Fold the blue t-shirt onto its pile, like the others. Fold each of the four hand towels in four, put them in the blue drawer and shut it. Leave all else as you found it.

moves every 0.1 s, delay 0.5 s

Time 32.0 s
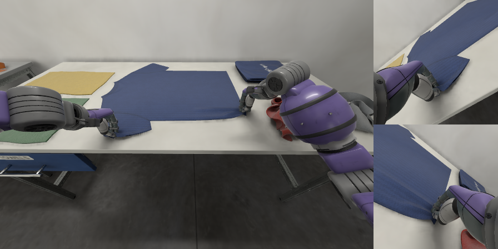C546 R562587354500600500500500600000t515549620i520556625m504555624r488551622e595570271 L435587322500600500500500400000t515456622i518441625m503445624r488447622e382512250 E500546

R500496499t502511494i495494497m500493497 L500495498
R501494498r500499500 L500493498
R501494498i497490495 L500493498
R500494499 L500493499
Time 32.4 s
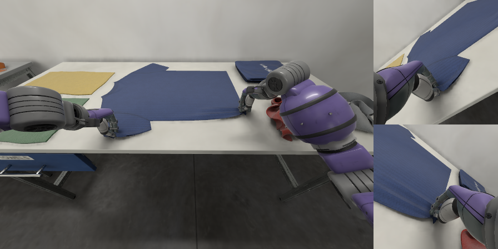C546 R562587354501600500500500600000t516557617i525545622m504552624r488550622e595570271 L435586322500600500500500400000t515456622i518441625m504444624r488448622e381512250 E500546

R499495499 L500493499
R500495498r500502500 L500493498
R500496498t505504499i501495498m502496498 L499495498
Rt504495503i502501499m502498499
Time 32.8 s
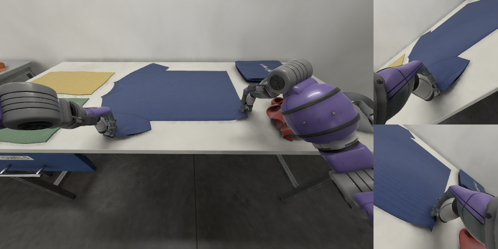C546 R562585353501600500500500600000t513558617i520547622m503551624r488549622e595570271 L435584321500600500500500400000t515456622i518441625m504444624r488448622e381512249 E500546

Rt502487507i502506501m501501501 L500500500i502520492
Rt501485507i502506502
Rt500485507m500501501
Rt499485506i502504503 Lr500501500 B499500500
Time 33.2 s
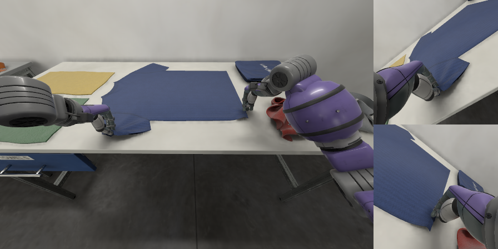C546 R562583353501600500500500600000t512558617i519545622m502551624r488550622e596569271 L435581321500600500500500400000t515456622i518441625m504444624r488448622e380512247 E500546

Rt499485505 B490500500
Rt498486504 B500500500
Ri501503502m500500501
Ri502503502
Rt497487505m500501501
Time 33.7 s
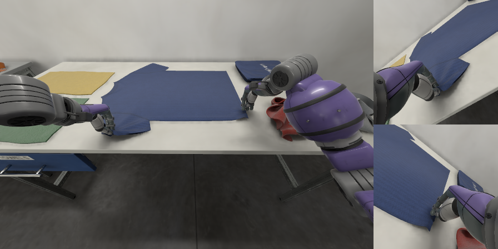C546 R562582353501600500500500600000t514558618i522549623m503552625r488551622e596569271 L435581321500600500500500400000t515456622i518441625m504444624r488448622e380512247 E500546

Rt497487504i502504502
hold
Ri502504502
Rt496488504
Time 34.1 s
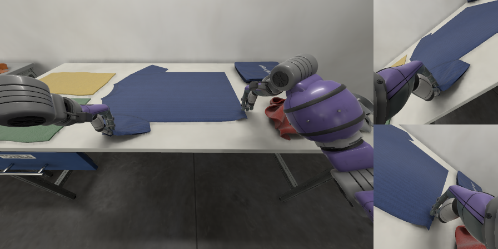C546 R562583352501600500500500600000t514556617i523548624m503550625r488551622e596569271 L435581320500600500500500400000t515456622i518441625m504444624r488449622e380512247 E500546

hold
Ri502504501m500503501
Rt495489503
hold
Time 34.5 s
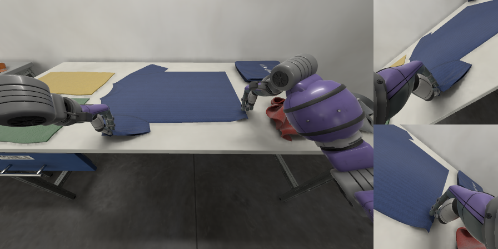C546 R562582353501600500500500600000t514554617i524548625m503549625r488551622e596569271 L435581321500600500500500400000t515456622i518441625m504444624r488449622e380512247 E500546

hold
hold
hold
R499500500t495491503i501501500
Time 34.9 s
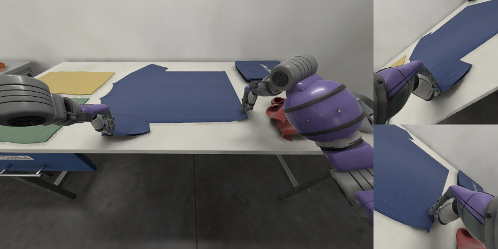C546 R562582353501600500500500600000t514553617i525549625m503549625r488551622e596569271 L435581321500600500500500400000t515456622i518441625m504444624r488449622e380512247 E500546

R498500499t495488504i500503501m500506502r500503500
R498500499t494482505i500507502m499509502r500507500
R498501499t494482504i499506501m500508501r500508500
R498501499t498486502i499508500m500509500r500508500
R498500499t501495501i498504500m500504500r500504500
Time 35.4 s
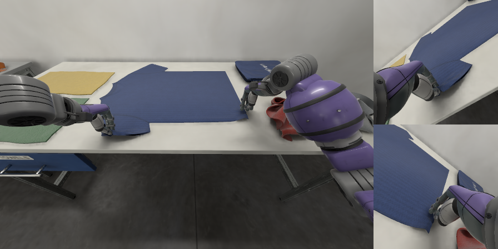C546 R562583353501600500500500600000t515551617i527553626m504548624r488551622e596569271 L435581321500600500500500400000t515456622i518441625m504444624r488449622e380512247 E500546

R498500499t503495501i499507499m500507500r500506500
R498500499t502498502i498502499m500504500r500504500
R498501499t502495501i499504499m501506500r500506500
R498500499500500501500t502498501i498502499m501503500r500503500
